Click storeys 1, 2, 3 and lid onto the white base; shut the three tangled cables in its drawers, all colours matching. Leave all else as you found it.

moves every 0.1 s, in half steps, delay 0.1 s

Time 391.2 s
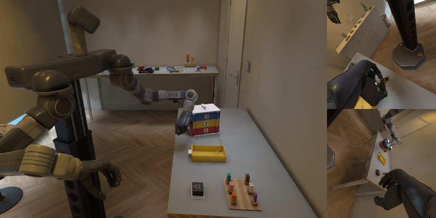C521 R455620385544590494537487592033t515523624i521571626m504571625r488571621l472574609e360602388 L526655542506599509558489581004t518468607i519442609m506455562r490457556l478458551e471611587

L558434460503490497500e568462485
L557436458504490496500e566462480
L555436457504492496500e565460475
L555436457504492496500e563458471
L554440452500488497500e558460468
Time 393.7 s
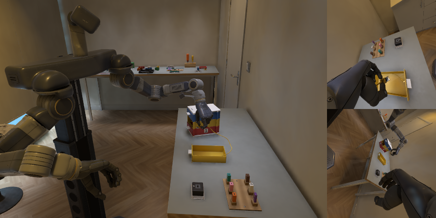C521 R455620385544590495537487592033t515523624i521571626m504571625r488571621l472574609e360602388 L548638523493599513457486589004t518468607i519442609m506455562r490457556l478458551e485604584

L448560518507464502500
L452556507506464503500t500493495i501508495
L456550491504464504500e457536489
L461544473504466504500
L465538462504466504500
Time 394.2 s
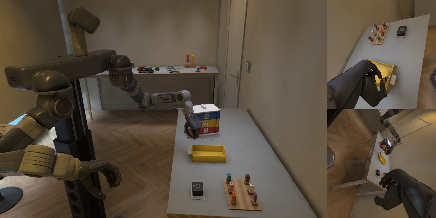C521 R455620385544590495537487592033t515523624i521571626m504571625r488571621l472574609e360602388 L535654524485598514430479568004t518467607i518442608m506455562r490457556l478458551e468617583

L466532452504466504500
L469530447504468504500
L472530447503468506500
L472526452501470504500
L477520464501476501500
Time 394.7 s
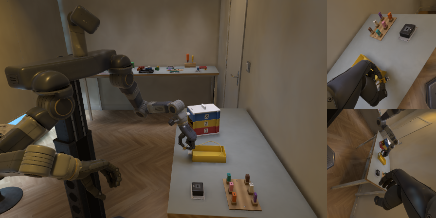C521 R455620385544590495537487592033t515523624i521571626m504571625r488571621l472574609e360602388 L527663511477597511414474545004t518467607i518442608m506455562r490457556l478458551e465626573

L485514475501484501500
L492506488
hold
hold
L500500503
L500500500500498500500
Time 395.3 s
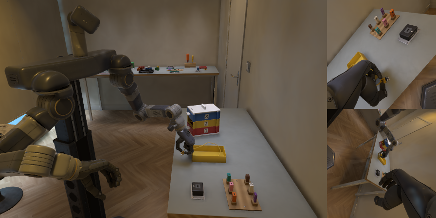C521 R455620385544590495537487592033t515523624i521571626m504571625r488571621l472574609e360602388 L524666505474596509410473533004t518467607i518442608m506455562r490457556l478458551e465629568

L503500494500492500500
L509498486500486503500
L515498475498478504500
L520500468497470506500e542498472
L522500465498466507500e546494471
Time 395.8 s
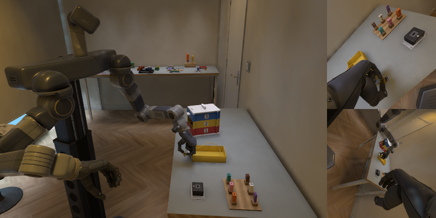C521 R455620385544590495537487592033t515523624i521571626m504571625r488571621l472574609e360602388 L526666502472596506407471523004t518467607i518442608m506455562r490457556l478458551e469630564

L522498465498466507500
L524496467497466506500
L525494468498466504500
L522494477500466503500
L516494485500464500500
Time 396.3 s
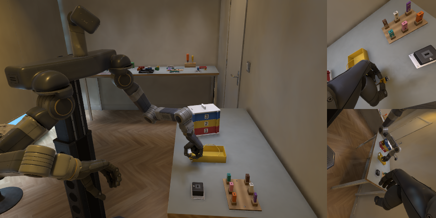C521 R455620385544590494537487592033t515523624i521571626m504571625r488571621l472574609e360602388 L533665491465594494407465493004t518467607i518442608m506455562r490457556l478458551e481628555

L512494492499464499500
L512496495500466500500
L512496495501466499500
L512494495501464499500e522492482
L513494496501464499500
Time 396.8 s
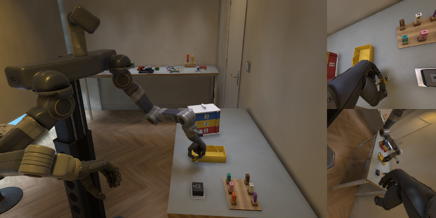C521 R455620385544590495537487592033t515523624i521571626m504571625r488571621l472574609e359602388 L537664487470594482416465459004t518467607i518442608m506455562r490457556l478458551e486627549

L513494496501466499500
L511494498501466499500
L511496500500466500500
L511496500500466500500
L514496501501466499500
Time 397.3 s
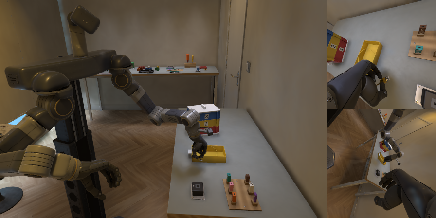C521 R455620385544590495537487592033t515523624i521571626m504571625r488571621l472574609e360602388 L541663486477594475432466435004t518467607i518442608m506455562r490457556l478458551e490626543

L521496502504472499500
L527496505507482499500
L541500514510496496500
L553504525514506495500e533470497
L557504532517510498500
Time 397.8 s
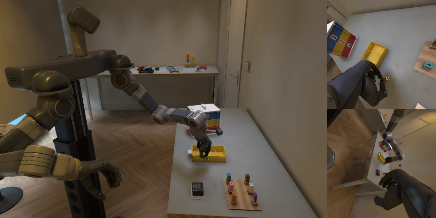C521 R455620385544590495537487592033t515523624i521571626m504571625r488571621l472574609e359603388 L550663488485596478446473420004t518467607i518442608m506455562r490457556l478458551e495622538

L552506539516512496500
L539508545510510496500
L528508553506508497500
L518508557501506499500
L511508558500506500500
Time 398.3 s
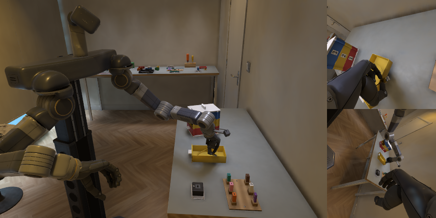C521 R455620385544590495537487592033t515523624i521571626m504571625r488571621l472574609e359602388 L562665500485598490438483423004t518467607i518442608m506455562r490457556l478458551e499618541

L509506560501506499500
L509508560501506499500e486504538
L507512554499504499500e486504535
L505514547497500497500
L500520527493490496500
